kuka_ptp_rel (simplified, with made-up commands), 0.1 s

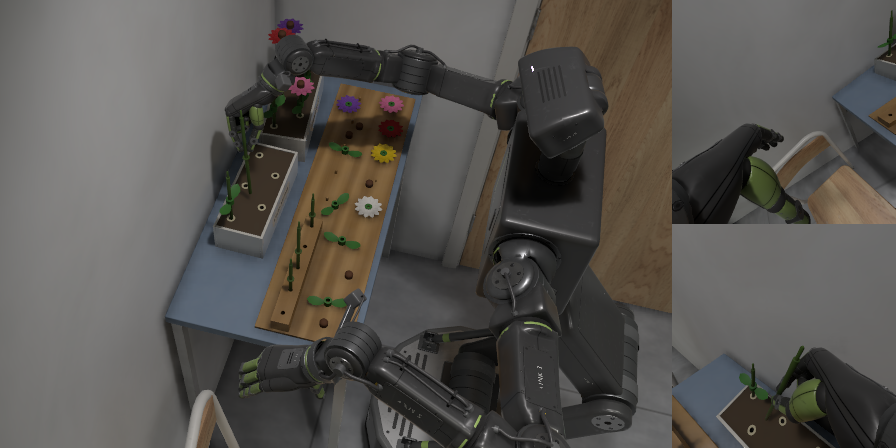R joints 72 27 -51 72 71 -70 28, 632 -92 1003, -12 40 -91, 97 26 -2, 0, tips 16 37 124, 17 55 126, 6 45 63, -10 43 56, -22 42 51. L joints 54 104 -38 116 94 -66 19, 382 448 1071, 0 0 -100, -100 0 0, 96, tips 15 12 123, 21 -106 124, 4 -106 125, -13 -107 122, -28 -104 102. Torso joints 396. Base. Camera 221 992 2254, 11 -60 -80, -97 -25 5

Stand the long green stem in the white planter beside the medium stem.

R: PTP_REL {A1 0.03, A2 0.09, A3 0.31, A4 -1.32, A5 0.49, A6 0.11, A7 -1.50}
R: GRIP(0.4)
